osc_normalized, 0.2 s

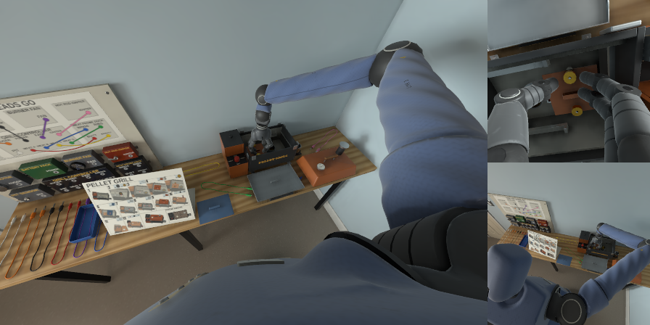R 769 -287 98, -1 0 -100, 20 98 0, 34, tips 0 -29 176, 15 27 178, -15 27 178. Base. Head -14 52. Camera 131 -26 848, 60 -15 -79, -25 -97 0

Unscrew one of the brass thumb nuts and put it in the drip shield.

[-0.002, 0.003, -0.087, 0.006, -0.008, -0.007, 0.55, 0.000, 0.000, 0.000, 0.000, 0.000, 0.000, 0.000, 0.000, 0.000, 0.000, 0.000, 0.000, 0.000, 0.000]
